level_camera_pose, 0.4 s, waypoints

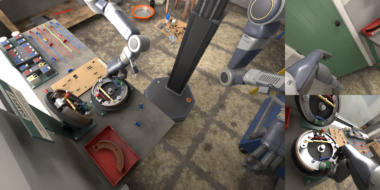R -118 576 408, 0 100 0, -100 0 -10, 11, tips 17 29 106, 17 65 108, 6 43 73, -10 40 63, -21 39 59. L 367 476 51, -17 96 -24, 56 29 77, 96, tips 15 12 123, 21 -106 124, 4 -106 125, -13 -107 122, -28 -104 102. Base. Camera 640, 2 88 48, 100 -2 0
R471644352500600500400500490011t500500500i500500500m500500500r500500500l500500500 L592619263483596476556529577096t500500500i500500500m500500500r500500500l500500500 B500500500

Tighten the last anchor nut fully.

R471641351500600500407500463010m500500501r500500503l500500501
